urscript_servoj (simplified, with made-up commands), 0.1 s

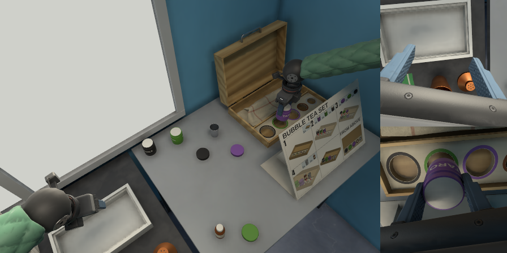R joints 78 46 -113 86 82 -58 18, 798 -341 114, 0 0 -100, 44 -90 0, 53. L joints 71 87 -100 131 51 -57 56, 547 460 283, 35 0 -94, -1 -100 0, 81. Torso joints 925. Base. Camera 198 187 955, 61 -11 -78, -30 -95 -10
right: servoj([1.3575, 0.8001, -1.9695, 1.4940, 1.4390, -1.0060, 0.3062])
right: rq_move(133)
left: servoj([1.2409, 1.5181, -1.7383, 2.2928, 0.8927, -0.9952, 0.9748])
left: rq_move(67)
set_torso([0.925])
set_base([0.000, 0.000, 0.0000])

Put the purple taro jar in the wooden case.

right: servoj([1.3537, 0.8290, -1.9603, 1.4368, 1.4734, -1.0016, 0.2106])
right: rq_move(148)
left: servoj([1.2403, 1.5182, -1.7386, 2.2919, 0.8925, -0.9942, 0.9744])
